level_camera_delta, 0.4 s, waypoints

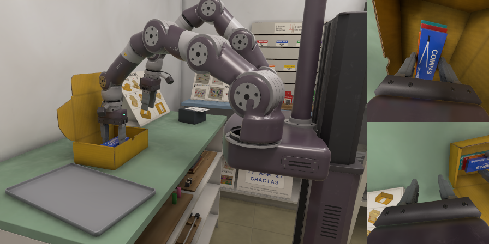R -148 212 1110, -16 99 5, -31 0 -95, 50. L -249 311 917, 0 100 0, -95 0 31, 58. Base. Camera 1161, 1 24 97, 100 -2 0

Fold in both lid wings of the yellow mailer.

R500500500 L492429477505484505500 B500500500
